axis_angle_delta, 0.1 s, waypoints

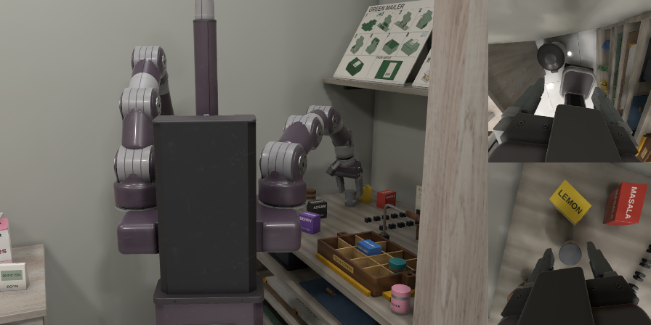R 622 -496 59, 25 -22 -94, -65 -76 0, 66. L 431 162 133, 0 0 -100, 0 -100 0, 94. Base. Camera -1270 -67 605, 97 -2 -22, -2 -100 -1

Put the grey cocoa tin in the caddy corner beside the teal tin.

right position: 0.0 0.0 0.0; rotation: 0.95 -0.33 0.02 0.5; gripper: 3.9
left position: 0.0 0.0 0.0; rotation: -0.72 -0.69 0.02 0.1
base: 0.0 0.0 0.0
